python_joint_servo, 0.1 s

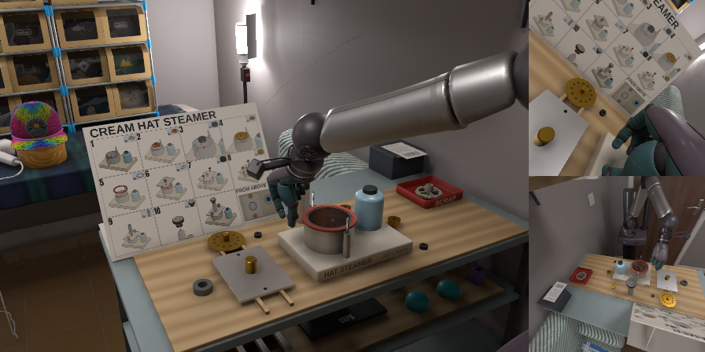R joints -60 24 -36 93 -18 39 44, 552 219 124, 0 -12 -99, 100 -8 1, 11, tips 15 28 125, 15 66 125, 6 43 74, -10 40 66, -21 39 60. Torso joints 592. Base. Camera -161 690 586, 79 -47 -40, -52 -85 -2
arm.servo_j([-1.044, 0.426, -0.631, 1.630, -0.313, 0.674, 0.766])
arm.gripper.move(0.011)
arm.move_thumb(0.015, 0.028, 0.125)
arm.move_index(0.015, 0.066, 0.125)
arm.move_middle(0.006, 0.043, 0.074)
arm.move_ring(-0.010, 0.040, 0.066)
arm.move_little(-0.021, 0.039, 0.060)
torso.move(0.592)
base.move(0.000, 0.000, 0.000)

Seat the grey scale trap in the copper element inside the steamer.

arm.servo_j([-1.083, 0.542, -0.600, 1.503, -0.282, 0.723, 0.846])
arm.move_thumb(0.014, 0.029, 0.125)
arm.move_index(0.015, 0.065, 0.125)
